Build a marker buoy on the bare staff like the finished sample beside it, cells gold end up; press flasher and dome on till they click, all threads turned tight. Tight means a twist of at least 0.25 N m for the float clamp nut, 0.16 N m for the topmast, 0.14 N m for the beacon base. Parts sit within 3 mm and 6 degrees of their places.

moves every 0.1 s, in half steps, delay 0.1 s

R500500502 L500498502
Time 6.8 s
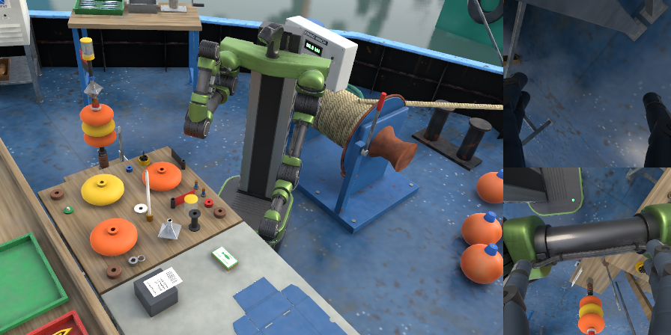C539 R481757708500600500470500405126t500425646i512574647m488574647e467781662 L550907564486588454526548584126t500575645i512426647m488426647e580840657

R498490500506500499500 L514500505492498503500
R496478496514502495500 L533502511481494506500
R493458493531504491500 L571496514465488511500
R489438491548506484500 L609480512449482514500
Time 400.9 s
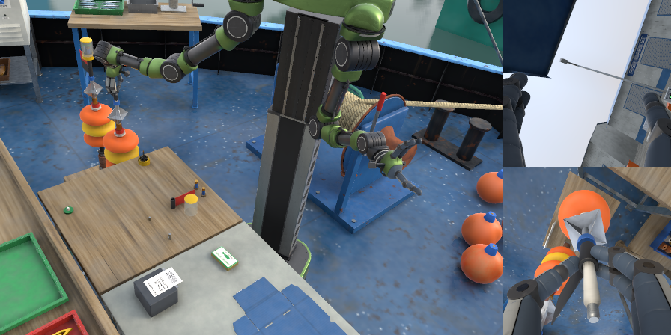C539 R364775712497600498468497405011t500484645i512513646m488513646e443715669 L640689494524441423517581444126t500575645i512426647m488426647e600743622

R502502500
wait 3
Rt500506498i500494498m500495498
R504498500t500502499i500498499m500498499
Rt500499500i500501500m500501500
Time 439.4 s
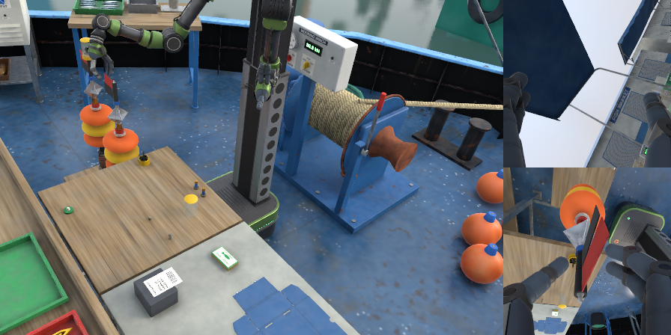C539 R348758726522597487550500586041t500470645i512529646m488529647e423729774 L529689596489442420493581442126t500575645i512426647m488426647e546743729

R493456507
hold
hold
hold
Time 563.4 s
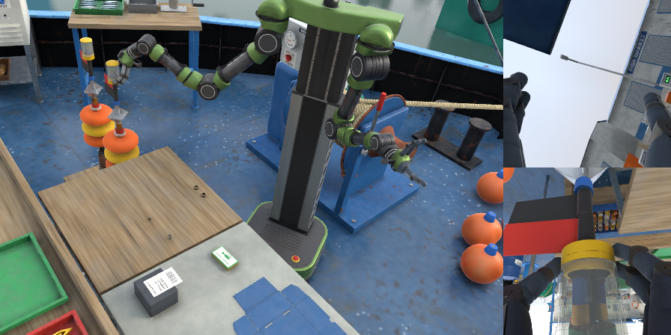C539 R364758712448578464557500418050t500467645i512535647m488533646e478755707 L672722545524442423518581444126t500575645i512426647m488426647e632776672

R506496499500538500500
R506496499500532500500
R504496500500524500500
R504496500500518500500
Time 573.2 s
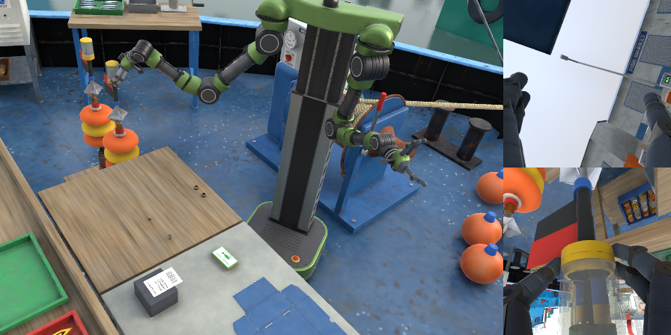C539 R364759712438578488518500402049t500467645i512534646m488533646e478755699 L672722545524441423518581444126t500575645i512426647m488426647e632776672

R506494499500518502500
R504494500500514502500
R504494500500514500500
R504494500500514500500
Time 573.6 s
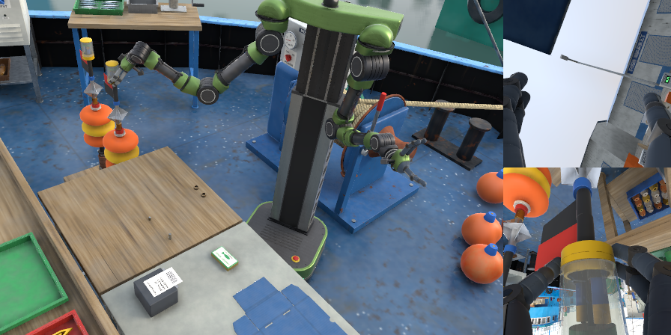C539 R364759712437578495507500400049t500467645i512534646m488533646e477755697 L672722545524441423518581444126t500575645i512426647m488426647e632776672

R504494498500514500500
R506494499500514500500
R506494499500514500500
R504494500500514500500
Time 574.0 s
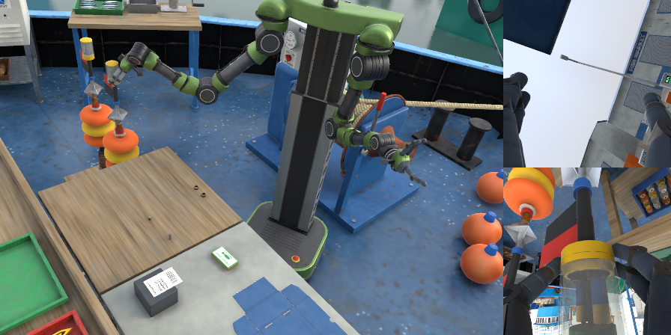C539 R364759712437578500500500400049t500467645i512534646m488533646e476754696 L672722545524441423518581444126t500575645i512426647m488426647e632776673

R504494500500514500500
R504494500500514500500
R504496500500498500500
hold
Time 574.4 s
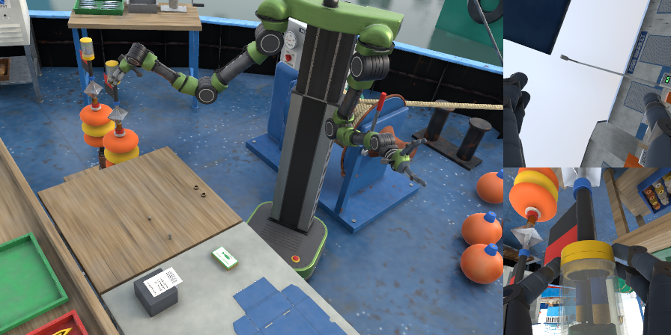C539 R364759712438578504493500400049t500467645i512534646m488533646e475753695 L672722545524441423518581444126t500575645i512426647m488426647e632776673

hold
hold
hold
R504496500500510500500
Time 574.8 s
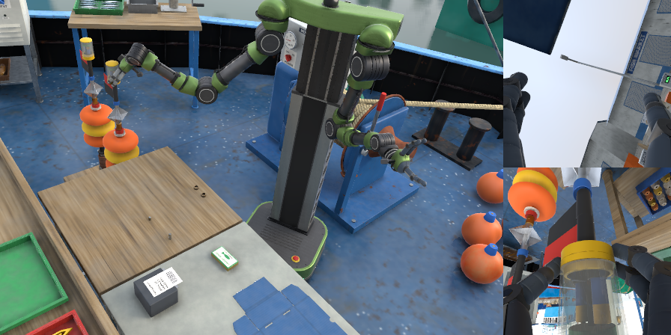C539 R364759712438578502496500400049t500467645i512534646m488533646e475753696 L672722545524441423518581444126t500575645i512426647m488426647e632776673

R504496498500520498500
R504496498500528498500
R504496496500530498500
R502496496500530500500
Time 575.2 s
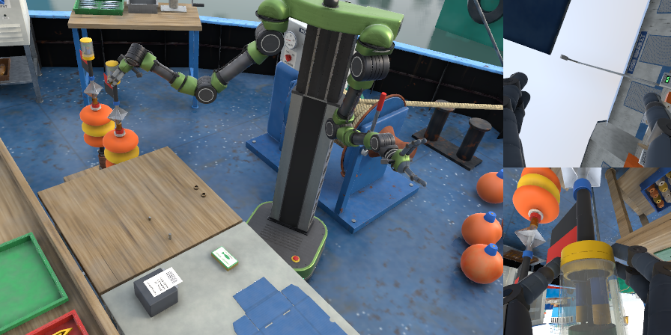C539 R364759712439579508486500401049t500467645i512534646m488533646e473751694 L672722545524441423518581444126t500575645i512426647m488426647e632776673

R502496498500528500500
R504496498500522500500
hold
hold
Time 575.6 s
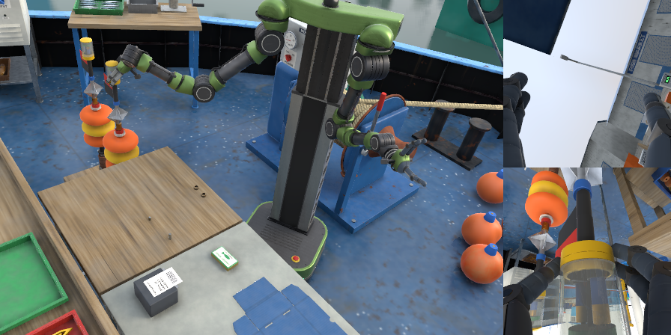C539 R364759712440579516474500403049t500467645i512534646m488533646e471749692 L672722545524441423518581444126t500575645i512426647m488426647e632776673

R504496500
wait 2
Rt500509499i500492499m500493499
Rt500499500i500499500m500499500
Rt500499500i500502500m500502500
Rt500498500i500503500m500503500
Rt500498500i500504500m500504500
Rt500493500i500508500m500508500
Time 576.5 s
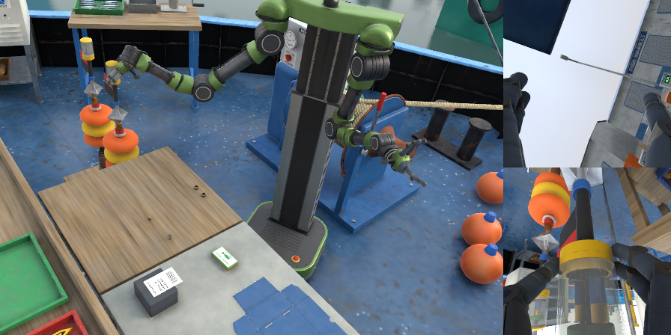C539 R364758712441579517472500404055t500463645i512536646m488535646e471749692 L672722545524441423518581444126t500575645i512426647m488426647e632776673

Rt500491500m500508500
Rt500494500i500505500
hold
hold
hold
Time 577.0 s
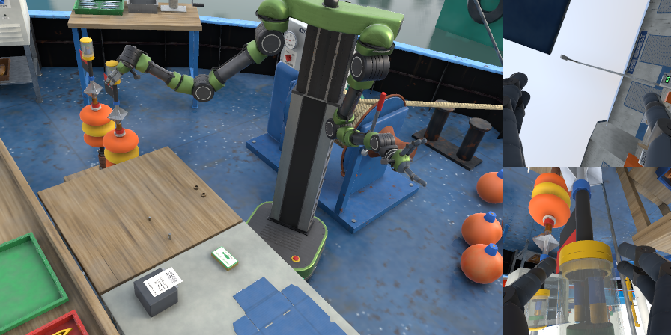C539 R364758711441579517471500404070t500456645i512543647m488543646e471748692 L672722545524441423518581444126t500575645i512426647m488426647e632776673

hold
hold
hold
R502500500
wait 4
R514490497
R525484494
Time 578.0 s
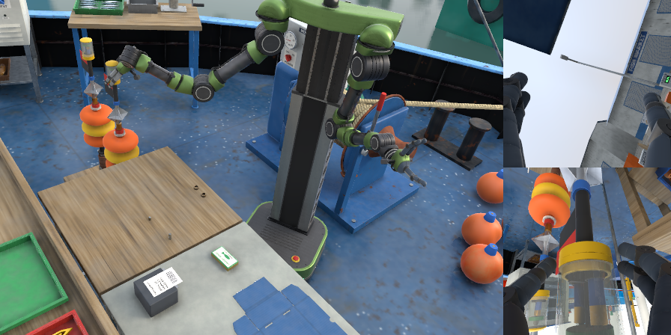C539 R364759711441579517471500404070t500456645i512543647m488543646e471748692 L672722545524441423518581444126t500575645i512426647m488426647e632776673

R535480491
R539478491
R539476491
R539478491
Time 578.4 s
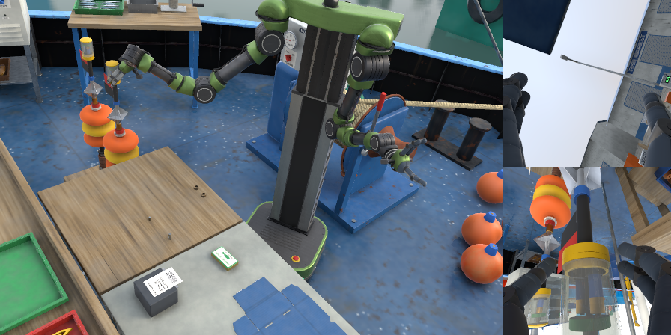C539 R368756710441579517472500404070t500456645i512543647m488543646e473751691 L673722545524442423518581444126t500575645i512426647m488426647e632776673

R539478489
R539478489
R543476488
R547476488
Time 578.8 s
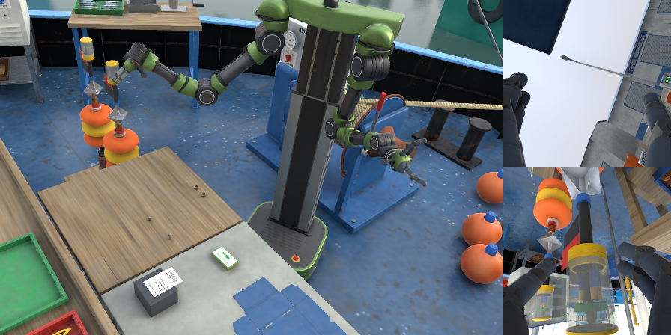C539 R374753708441579517471500404070t500456645i512543647m488543646e476753690 L672722545524441423518581444126t500575645i512426647m488426647e632776673

R561478489
R577484491
R595494494
R605500497
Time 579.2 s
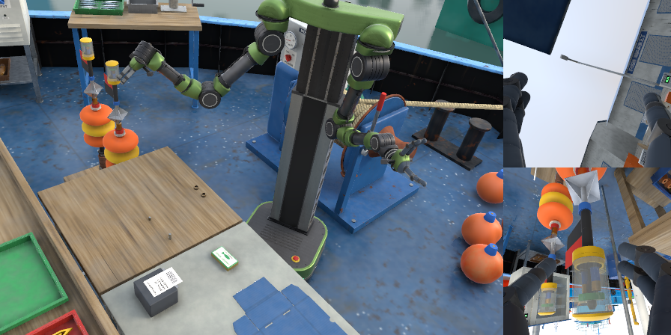C539 R381751707441579517472500404070t500456645i512543647m488543646e479756690 L672722545524441423518581444126t500575645i512426647m488426647e632776673

R598504499
R585504497
R558504497
R532502499
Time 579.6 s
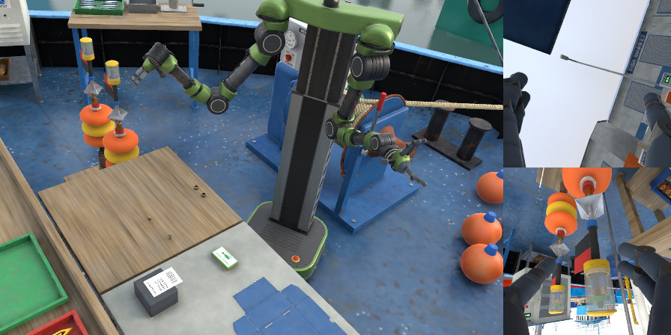C539 R396751706441579517472500404070t500456645i512543647m488543646e488763690 L673722545524442423518581444126t500575645i512426647m488426647e632776673

hold
hold
R504498502
hold
hold
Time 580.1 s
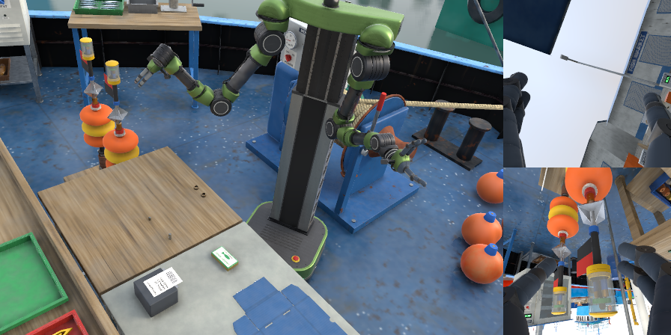C539 R399751706441579517472500404070t500456645i512543647m488543646e491765690 L672722545524441423518581444126t500575645i512426647m488426647e632776673

B499496497
B496488493
B493478487
B490470482
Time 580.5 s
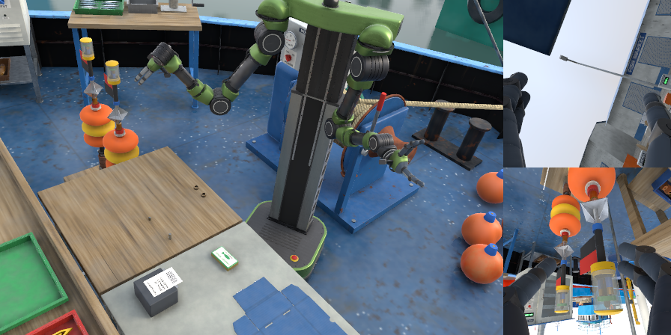C539 R399751710441579519470500405070t500456645i512543647m488543646e489765692 L670723545523442422517581444126t500575645i512426647m488426647e630776674

B487462476
B484455472
B482449468
B480444465
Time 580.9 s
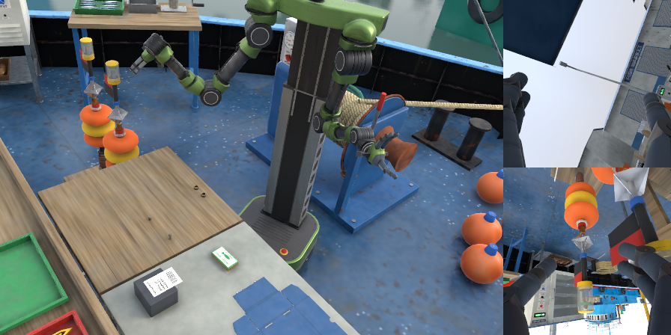C539 R387751738443579523463500407070t500456645i512543647m488543646e478765711 L645722554518442421513581443126t500575645i512426647m488426647e618776683

B478440463
B477437461
B477435460
B476435459
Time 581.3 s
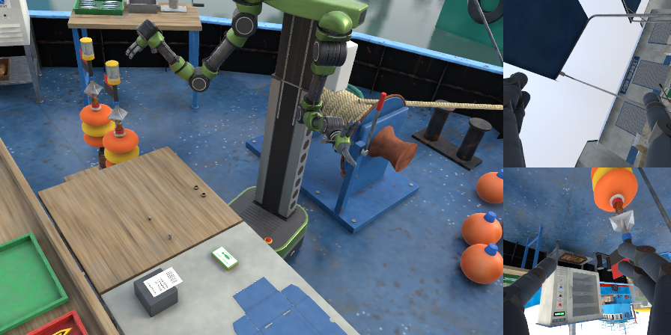C539 R374751786446579529452500412070t500456645i512543647m488543646e459765751 L607722571508441419506581442126t500575645i512426647m488426647e594776705

B476436460
B477438461
B479441463
B481446466
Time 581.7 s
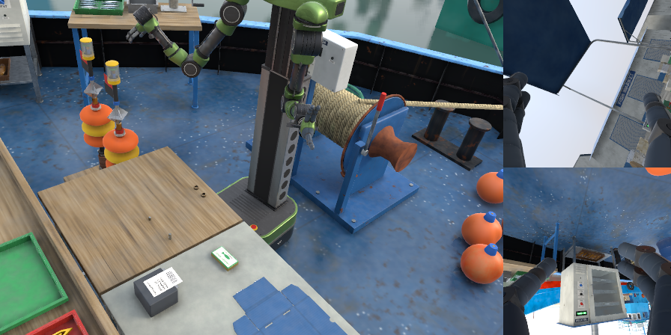C539 R367752827449579535444500417070t500456645i512543647m488543646e450765779 L577722589499441419500581441126t500575645i512426647m488426647e580776721

B483451470
B485458474
B488465478
B491473483
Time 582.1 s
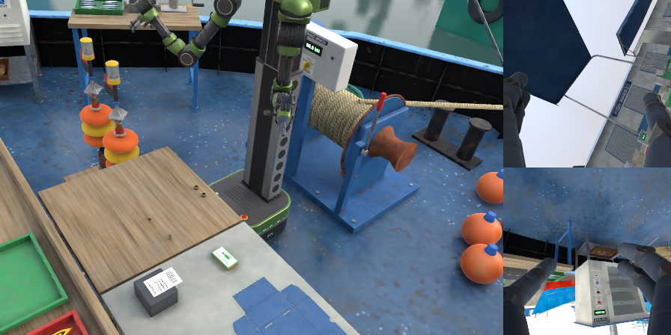C539 R365752861452579539437500423070t500456645i512543647m488543646e443765807 L554722607493441419495581442126t500575645i512426647m488426647e567776738

B494481488
B497490494
hold
hold
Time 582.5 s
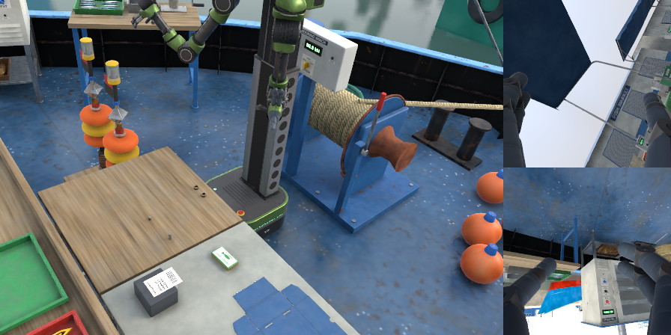C539 R365752873453579540434500424070t500456645i512543647m488543646e441765819 L547722613490441420493581442126t500575645i512426647m488426647e562776745

hold
hold
hold
hold
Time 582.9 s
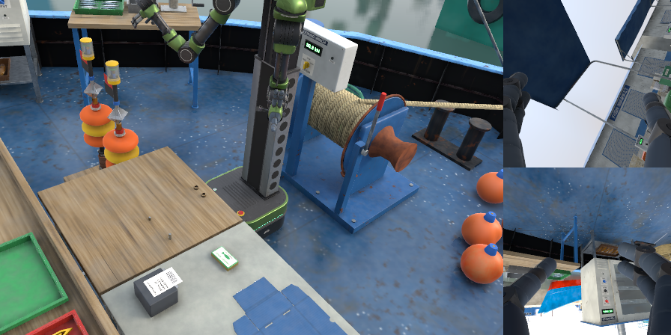C539 R365751871453579540434500424070t500456645i512543647m488543646e441765819 L547722612490442419493581442126t500575645i512426647m488426647e563776745

hold
hold
hold
hold
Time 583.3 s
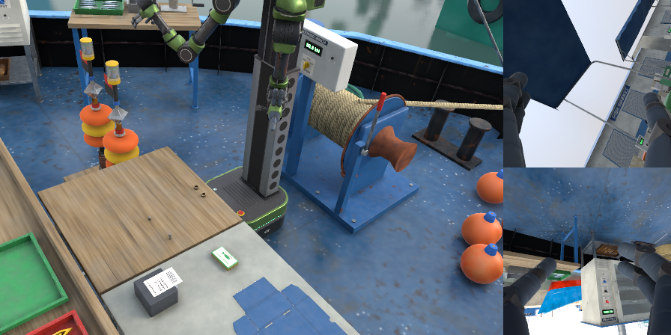C539 R365751872454579540434500424070t500456645i512543647m488543646e441765820 L547722612490441420493581442126t500575645i512426647m488426647e563776746

hold
hold
R506464519513502517500
R511428533525504536500
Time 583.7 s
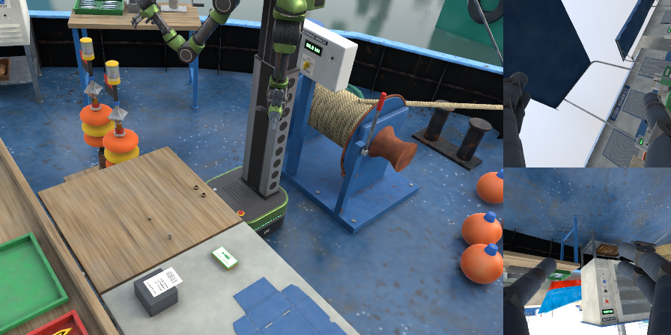C539 R365751873453578541434500425070t500456645i512543647m488543646e441765820 L547722612490441420493581442126t500575645i512426647m488426647e563776746

R524388546539506562500
R536368549544506576500
R549366538539502584500
R554376525531498581500
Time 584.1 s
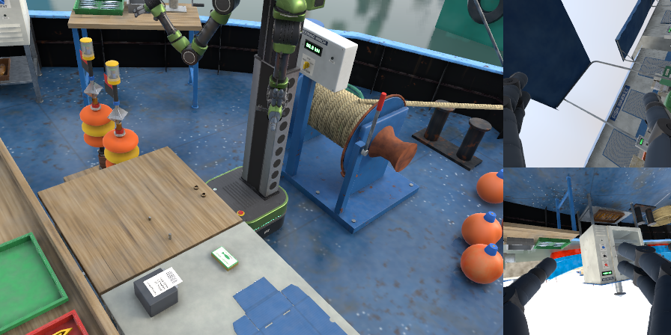C539 R368733880432548555434491426070t500456645i512543647m488543646e449769819 L547722612490442419493581442126t500575645i512426647m488426647e563776746

R556398505522496572500
R549418486513494561500
R534440457502492550500
R515458423492490541500
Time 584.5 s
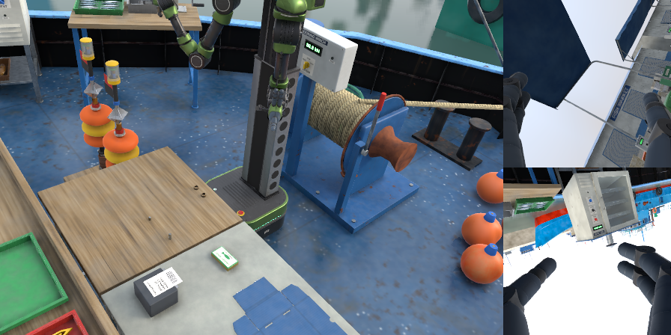C539 R375718880419517556442475423070t500456645i512543647m488543646e458773817 L547722612490441419493581442126t500575645i512426647m488426647e563776746

R488480381483488531500
R465498344476486522500
R446514319471482511500
R435526306467480505500
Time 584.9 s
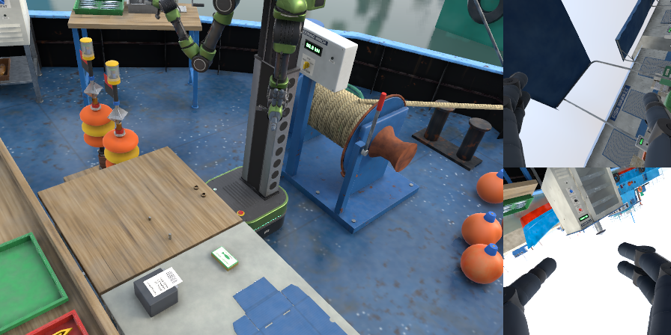C539 R372716862414510550450461422070t500456645i512543647m488543646e460774813 L547722612490442419493581442126t500575645i512426647m488426647e563776746

R427534301466478499500
R423540301466478493500
R419544302467476489500
R417548302467476487500
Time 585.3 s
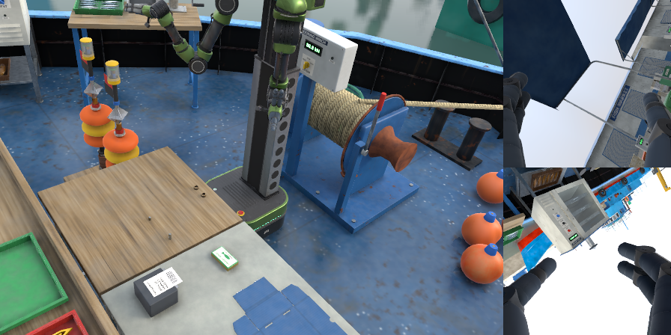C539 R361721832409518538458448425070t500456645i512543647m488543646e455772804 L547722612490442419493581442126t500575645i512426647m488426647e563776746

R415550304469474487500
R413552304469474485500
R413554306469472483500
R413554306469472483500
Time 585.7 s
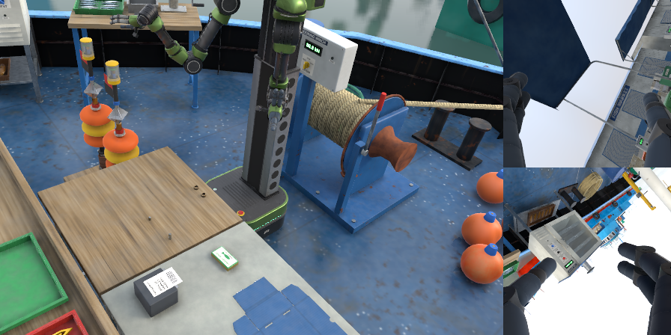C539 R346730798407531521464438430070t500456645i512543647m488543646e446767792 L547722612490442419493581442126t500575645i512426647m488426647e563776746

R413554306470472481500
R411554305472474481500
R411556305470476479500
R416554316472478479500
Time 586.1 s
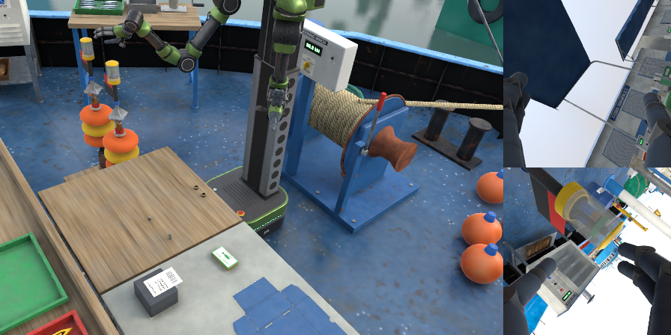C539 R334738771408540506466432435070t500456645i512543647m488543646e439762785 L547722612490442419493581442126t500575645i512426647m488426647e563776746

R440540364477484484500
R467522421
hold
hold
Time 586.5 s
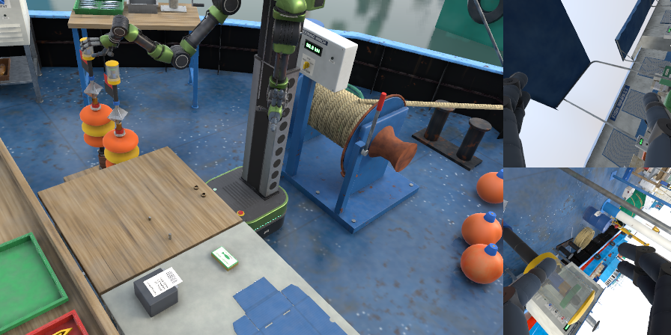C539 R325744750412547494465428440070t500456645i512543647m488543646e432753777 L547722612490442419493581442126t500575645i512426647m488426647e563776746

hold
hold
hold
hold
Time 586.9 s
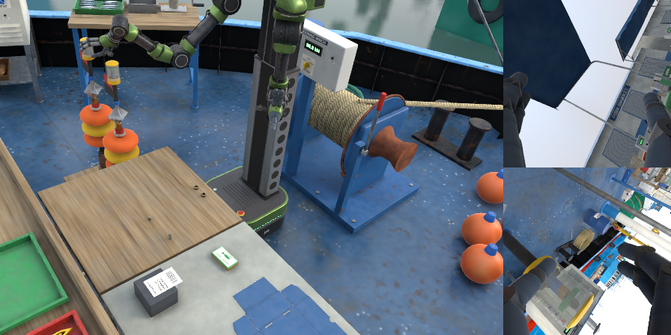C539 R325744750412547493466428440070t500456645i512543647m488543646e432753776 L547722612490441419493581442126t500575645i512426647m488426647e563776746

R500500502
R500500502
hold
R500498502
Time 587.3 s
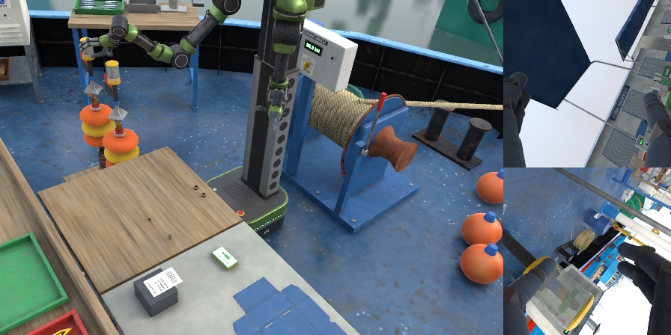C539 R325745750412548493466428440070t500456645i512543647m488543646e432753776 L547722612490442419493581442126t500575645i512426647m488426647e563776746

hold
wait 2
R477516444491498493500
R452534389481496484500
R438544356474498476500
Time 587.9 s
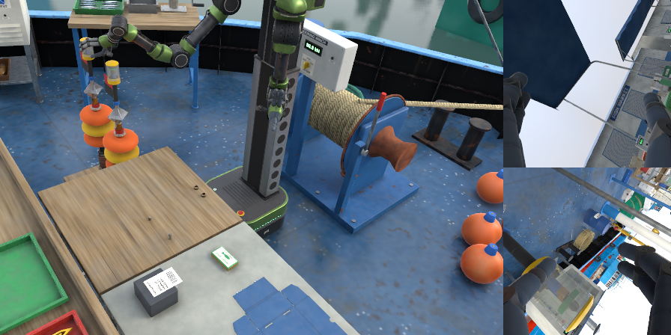C539 R323746746413549492465427441070t500456645i512543647m488543646e429750774 L547722612490441419493581442126t500575645i512426647m488426647e563776746

R442546360472504471500
R458536388472514471500
R475526419472522471500
R492516455474530472500
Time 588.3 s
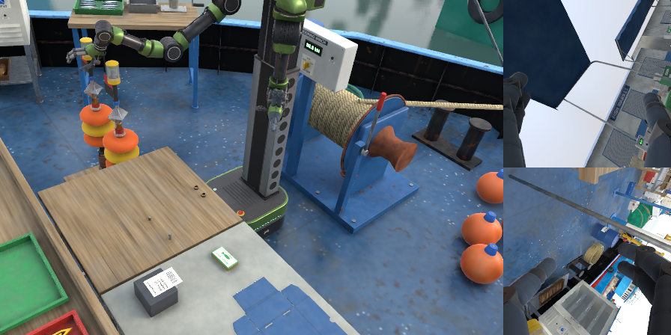C539 R314753726420559487453426453070t500456645i512543647m488543646e420734766 L547722612490442419493581442126t500575645i512426647m488426647e562776746

R504510482476534472500
R516504503476540474500
R523502518478546474500
R530500525478554474500
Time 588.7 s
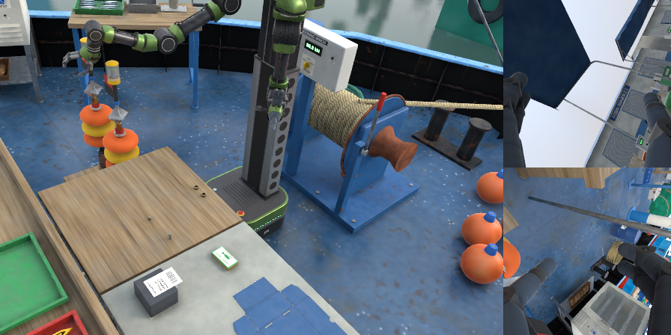C539 R315755722427568493435429473070t500456645i512543647m488543646e416726764 L547722612490442419493581442126t500575645i512426647m488426647e562776746

R534502529478562474500
R540502528480572472500
R544506526481580470500
R548508522481588468500
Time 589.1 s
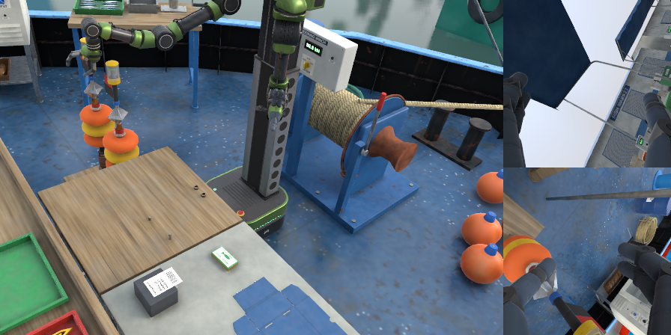C539 R320756727438578508422438504070t500456645i512543647m488543646e413722764 L547722612490442419493581442126t500575645i512426647m488426647e563776746

R553510519481596466500
R555514515481600464500
R557514513481602462500
R559518511480602458500
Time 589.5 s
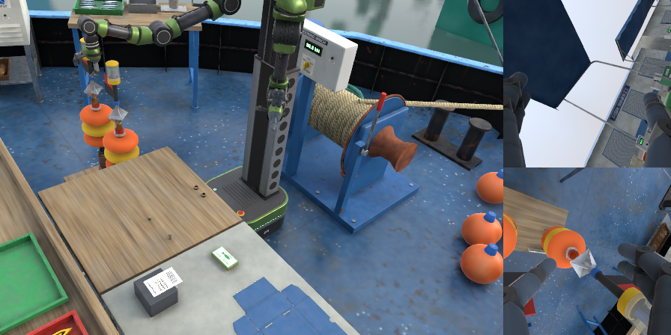C539 R326758729457587523424452543070t500456645i512543647m488543646e411718765 L547722612490442419493581442126t500575645i512426647m488426647e563776746

R559518509478602458500
R560520507474600458500
R560520507471596459500
R556520507469588461500
